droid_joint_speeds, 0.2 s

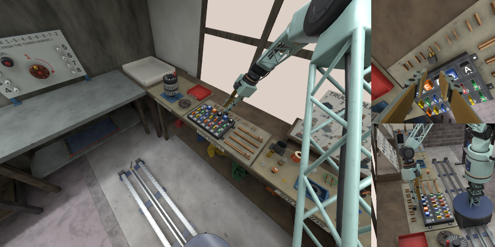R joints -31 51 82 26 48 56, 762 572 87, -13 30 -95, -68 -72 -13, 37. Torso joints 155. Base. Camera 35 266 711, 47 48 -74, 71 -70 0

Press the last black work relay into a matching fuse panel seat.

[-0.22, 0.15, -0.37, -1.02, 0.23, -0.14, 0.79, 0.000, 0.000, 0.000, 0.00]
